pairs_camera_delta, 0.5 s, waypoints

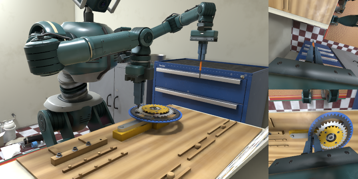R 15 36 772, -4 97 23, 51 -18 84, 8. L 309 -147 1046, -4 97 23, -76 -18 62, 4. Base. Camera 321, 4 -97 -23

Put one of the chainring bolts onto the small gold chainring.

R: position x=+61 y=-12 z=+75 rotation rx=+2.0 ry=-58.6 rz=-14.3 grip=-7 | L: position x=+0 y=+0 z=+0 grip=-4 | base forward=+0 left=+0 turn_left=+0.0
